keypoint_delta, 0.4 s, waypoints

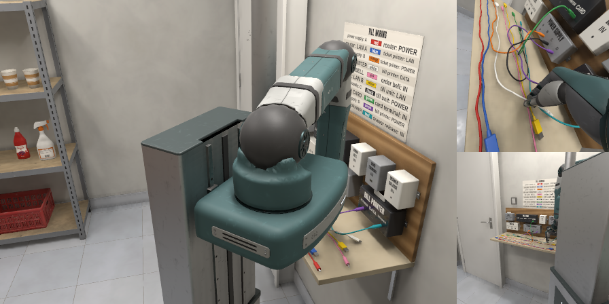R 295 740 1011, -2 100 2, 53 0 85, 0, tips 16 41 126, 16 56 127, 6 43 74. Base. Camera 1664, -1 41 91, 100 3 0

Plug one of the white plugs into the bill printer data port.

R483475502484498518487497516t500517494i502485495m500500497 B500500500
